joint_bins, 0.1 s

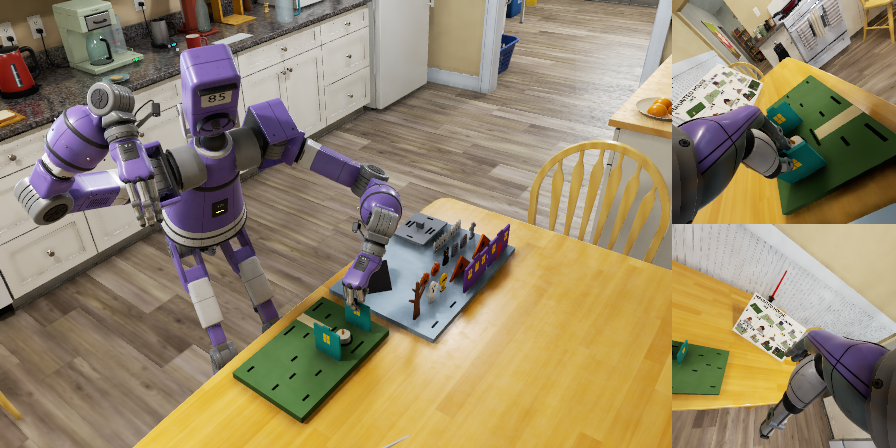R joints 152 60 -65 106 -89 115 -128, 418 -275 497, 0 0 -100, 99 -15 0, 96, tips 15 -12 123, 21 106 124, 4 106 125, -13 107 122. L joints 81 44 -50 92 86 -67 -39, 554 135 100, 8 -5 -100, -32 95 -7, 1, tips 15 -37 124, 24 -53 126, 6 -54 125, -10 -43 56. Torso joints 403. Base. Camera 1500 -505 1111, -71 44 -55, 56 83 -5

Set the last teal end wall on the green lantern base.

128 128 128 128 128 128 128 255 128 128 128 128 128 128 128 128 128 128 128 128 128 128 128 128 128 128 128 0 127 134 130 129 125 129 128 125 129 128 128 128 128 128 128 128
